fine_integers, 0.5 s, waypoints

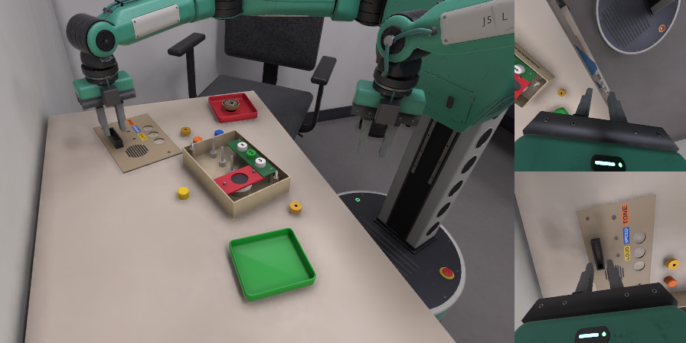R 769 -343 50, 0 1 -100, -100 -4 0, 26. L 400 83 133, 0 0 -100, -65 76 0, 30. Base. Camera 902 397 506, -46 -62 -63, -83 56 6
76869,-34342,5016,-22645,21668,87,2570,40028,8336,13258,-10871,29445,21,2992,0,0,0

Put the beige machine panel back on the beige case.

76908,-34108,5055,-22645,21652,-19,2570,40032,8352,13263,-10875,29447,7,2992,-1,-6,-3
